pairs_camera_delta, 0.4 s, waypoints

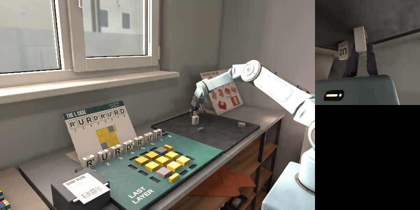R 221 38 1383, -25 72 65, -87 12 -48, 18. Camera 445, 1 -96 -26

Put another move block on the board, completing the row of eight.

position x=-5 y=-20 z=-15 rotation rx=+0.0 ry=-2.9 rz=-0.8 grip=-18
